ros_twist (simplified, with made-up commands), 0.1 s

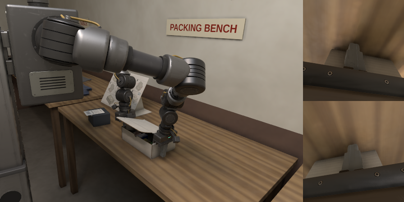R 494 -137 25, 0 9 -100, -99 -15 -1, 0. L 447 164 25, 2 -9 -100, 99 16 1, 0. Base. Camera -42 -848 583, 51 80 -32, 85 -53 4

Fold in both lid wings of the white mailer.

right_twist: {linear: {x: 0.000, y: -0.007, z: 0.000}, angular: {x: 0.00, y: 0.00, z: 0.00}}
right_gripper: {position: 0.000}
left_twist: {linear: {x: 0.000, y: 0.000, z: 0.000}, angular: {x: 0.00, y: 0.00, z: 0.00}}
left_gripper: {position: 0.001}
cmd_vel: {linear: {x: 0.000, y: 0.000}, angular: {z: 0.00}}
